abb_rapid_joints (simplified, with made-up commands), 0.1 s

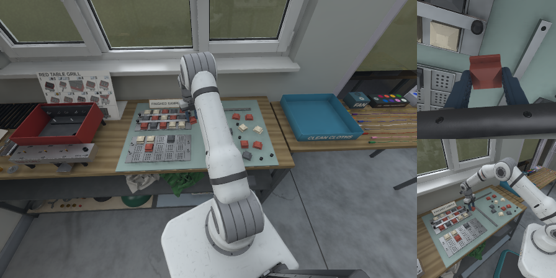R joints 11 56 75 -2 59 -6, 662 -119 91, -19 1 -98, -6 -100 0, 39. Torso joints 549. Base. Head -27 52. Camera -9 116 793, 55 -28 -79, -46 -89 0
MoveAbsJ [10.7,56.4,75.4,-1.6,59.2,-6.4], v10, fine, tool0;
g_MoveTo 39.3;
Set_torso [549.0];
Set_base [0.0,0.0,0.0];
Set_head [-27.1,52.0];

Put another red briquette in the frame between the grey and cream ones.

MoveAbsJ [6.2,55.3,77.9,0.7,58.1,2.4], v400, fine, tool0;
g_MoveTo 31.2;
Set_base [-0.1,0.0,0.0];
